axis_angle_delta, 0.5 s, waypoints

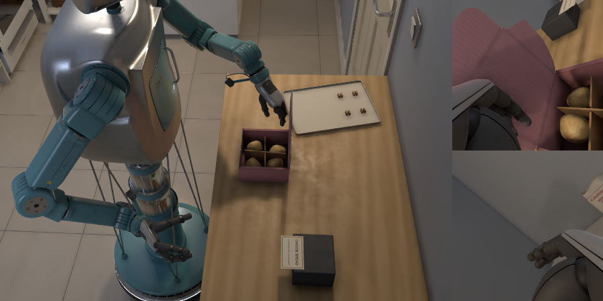R 223 -376 137, 98 12 15, 11 -99 8, 96, tips 15 -12 123, 21 106 124, 4 106 125. L 439 74 127, 12 0 -99, -74 67 -8, 32, tips 15 -14 124, 15 -79 126, 6 -44 74. Base. Camera 460 -1075 1309, -10 64 -76, 99 10 -5

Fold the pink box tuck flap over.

right position: 0.0 0.0 0.0
left position: 0.1 -0.6 0.0; rotation: 0.01 -0.02 -1.00 1.5; gripper: 3.2; thumb: 0.0 0.0 0.0; index: 0.0 0.1 0.0; middle: 0.0 0.0 0.0
base: 0.2 -0.5 1.4
